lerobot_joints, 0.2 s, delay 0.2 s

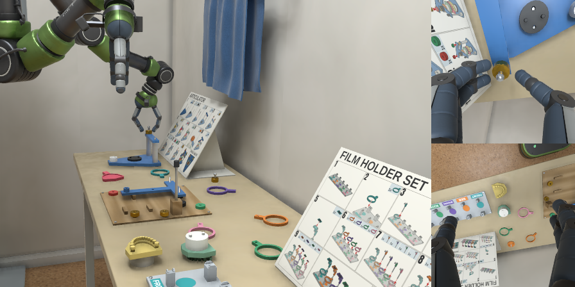R joints 38 -4 135 -35 -105 -138, 301 -470 392, 0 1 -100, 14 99 1, 126, tips 0 -75 146, 12 74 147, -12 74 147. L joints 17 32 38 -20 -102 -32, 546 399 125, 5 0 -100, -96 28 -5, 33, tips 0 25 145, 12 -24 146, -12 -25 146. Torso joints 831. Base. Camera 149 -1443 481, 34 91 -22, 94 -35 3
{"right_j1.pos": 38.3, "right_j2.pos": -4.4, "right_j3.pos": 135.5, "right_j4.pos": -35.0, "right_j5.pos": -105.4, "right_j6.pos": -137.6, "right_grip.pos": 100, "right_thumb_x.pos": 0.0, "right_thumb_y.pos": -74.9, "right_thumb_z.pos": 145.6, "right_index_x.pos": 11.5, "right_index_y.pos": 73.7, "right_index_z.pos": 146.7, "right_middle_x.pos": -11.5, "right_middle_y.pos": 73.7, "right_middle_z.pos": 146.7, "left_j1.pos": 17.0, "left_j2.pos": 32.4, "left_j3.pos": 38.4, "left_j4.pos": -20.1, "left_j5.pos": -101.9, "left_j6.pos": -31.7, "left_grip.pos": 26, "left_thumb_x.pos": 0.0, "left_thumb_y.pos": 25.3, "left_thumb_z.pos": 145.1, "left_index_x.pos": 11.5, "left_index_y.pos": -24.4, "left_index_z.pos": 146.2, "left_middle_x.pos": -11.5, "left_middle_y.pos": -24.5, "left_middle_z.pos": 146.4, "t1.pos": 831.2, "forward.pos": 0.0, "left.pos": 0.0, "turn_left.pos": 0.0}

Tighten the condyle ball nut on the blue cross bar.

{"right_j1.pos": 38.3, "right_j2.pos": -4.5, "right_j3.pos": 135.5, "right_j4.pos": -35.0, "right_j5.pos": -105.4, "right_j6.pos": -137.6, "right_grip.pos": 100, "right_thumb_x.pos": 0.0, "right_thumb_y.pos": -74.8, "right_thumb_z.pos": 145.6, "right_index_x.pos": 11.5, "right_index_y.pos": 73.6, "right_index_z.pos": 146.8, "right_middle_x.pos": -11.5, "right_middle_y.pos": 73.6, "right_middle_z.pos": 146.8, "left_j1.pos": 22.4, "left_j2.pos": 35.0, "left_j3.pos": 33.8, "left_j4.pos": 10.5, "left_j5.pos": -104.4, "left_j6.pos": 16.2, "left_grip.pos": 26, "left_thumb_x.pos": 0.0, "left_thumb_y.pos": 25.1, "left_thumb_z.pos": 145.1, "left_index_x.pos": 11.5, "left_index_y.pos": -23.9, "left_index_z.pos": 147.0, "left_middle_x.pos": -11.5, "left_middle_y.pos": -24.6, "left_middle_z.pos": 146.4, "t1.pos": 831.2, "forward.pos": 0.0, "left.pos": 0.1, "turn_left.pos": 0.0}
